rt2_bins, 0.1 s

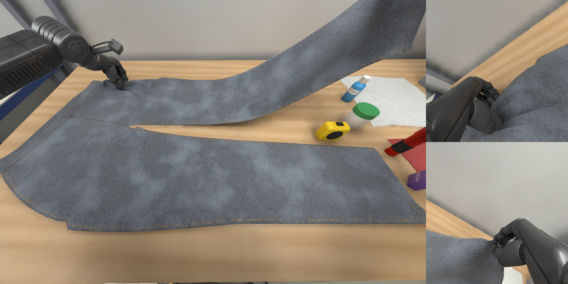R 631 -362 302, 24 -2 -97, 97 -9 24, 0, tips 19 48 121, 21 61 126, 5 54 124, -13 51 122, -27 53 109. L 719 349 15, 3 0 -100, -99 -14 -3, 27, tips 15 -29 123, 21 -71 125, 4 -72 125, -12 -72 122, -27 -74 110. Base. Head 0 38. Camera 230 -1 348, 56 0 -83, 0 -100 0

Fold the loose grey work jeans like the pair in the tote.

0 128 128 128 128 128 128 255 128 128 128 128 128 128 128 128 128 128 128 128 128 128 128 128 128 128 128 128 128 138 128 130 128 128 126 128 128 128 128 128 128 128 128 128 128 128 128 128 128 128
